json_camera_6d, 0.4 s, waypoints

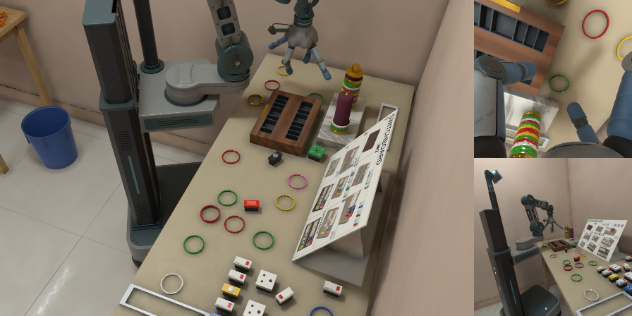R 210 -320 1594, 0 68 74, 71 -52 48, 65, tips 0 -42 157, 124 0 139, 0 42 158, -124 0 138. Base. Camera 1134, 0 -67 -74
{"arm": {"position": [0.210, -0.320, 1.594], "rotation": [-0.708, -0.519, 0.479, 0.706, -0.524, 0.476], "gripper": 0.065, "thumb": [0.000, -0.042, 0.157], "index": [0.124, 0.000, 0.139], "middle": [0.000, 0.042, 0.158], "ring": [-0.124, 0.000, 0.138]}, "base": [0.000, 0.000, 0.000]}

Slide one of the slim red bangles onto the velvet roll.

{"arm": {"position": [0.135, -0.315, 1.743], "rotation": [-0.794, -0.450, 0.408, 0.608, -0.591, 0.530], "gripper": 0.065, "thumb": [0.000, -0.041, 0.157], "index": [0.124, 0.000, 0.138], "middle": [0.000, 0.040, 0.157], "ring": [-0.123, 0.000, 0.139]}, "base": [0.000, 0.000, 0.000]}
